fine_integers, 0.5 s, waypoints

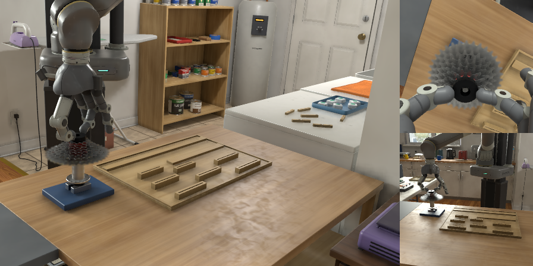R 621 3 161, 0 0 -100, -82 57 0, 31, tips 0 -30 158, 30 94 177, 0 25 160, -30 95 176. Base. Camera 1655 -3 529, -91 27 -32, 26 96 7
62107,294,16101,-14526,27841,-53,3121,0,-2996,15840,3034,9428,17651,0,2456,15982,-3034,9509,17594,0,0,0

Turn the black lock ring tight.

62042,100,15948,-25952,17709,34,4343,0,-3539,15837,3034,11543,16404,0,3195,15991,-3034,11565,16405,-9,0,2
